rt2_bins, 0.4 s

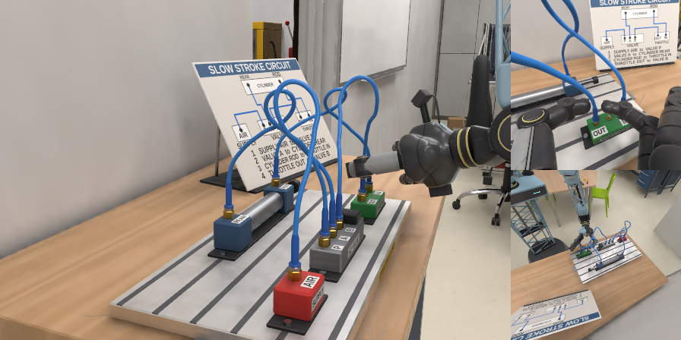R 723 187 103, 77 -55 -33, -60 -79 -10, 16, tips 0 -20 158, 30 122 159, 0 19 160, -30 124 158. Base. Camera 783 1074 319, 14 -96 -24, -99 -14 0

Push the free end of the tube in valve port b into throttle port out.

0 109 140 142 128 129 131 229 128 129 128 128 129 127 128 127 129 128 128 128 128 128 128
